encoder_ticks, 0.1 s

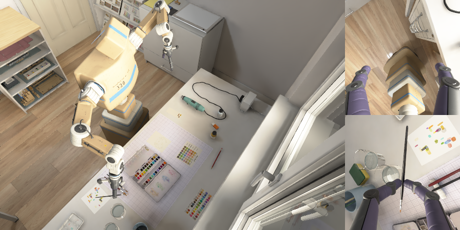R joints 126 62 -135 72 -81 -7 -30, 386 -670 122, 4 -44 -90, -59 71 -38, 2, tips 0 -9 146, 0 9 146. L joints 150 58 -125 141 -79 29 -53, 264 344 176, 0 0 -100, 77 -64 0, 126, tips 0 75 146, 0 -74 147. Torso joints 394. Base. Camera 775 -842 1406, -19 51 -84, 92 39 2
3485,2749,510,2872,1132,1963,1704,2,0,-9,146,0,9,146,3759,2712,628,3652,1152,2383,1441,126,0,75,146,0,-74,147,394,0,0,2048

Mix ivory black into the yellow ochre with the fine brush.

3481,2726,485,2843,1152,1941,1598,0,0,-3,143,0,-1,142,3760,2712,628,3652,1152,2383,1440,126,0,75,146,0,-74,147,394,0,0,2048
